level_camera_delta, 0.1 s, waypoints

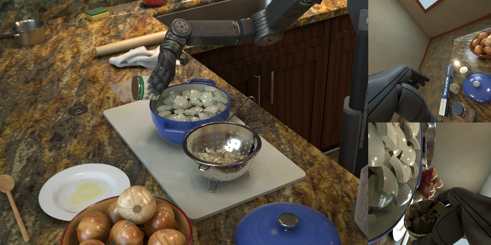R -131 722 1388, -71 59 -39, 38 -14 -91, 60, tips 14 5 105, 17 78 106, 3 77 105, -11 76 102, -23 74 92. L 365 290 1098, 0 100 0, 30 0 95, 81, tips 13 10 103, 18 -89 104, 3 -90 105, -11 -90 102, -24 -88 86. Camera 890, -3 52 85, 100 5 0

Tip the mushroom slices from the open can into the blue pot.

R500500499498499506486t500532494i500485500m500488499r500495500 L499500499
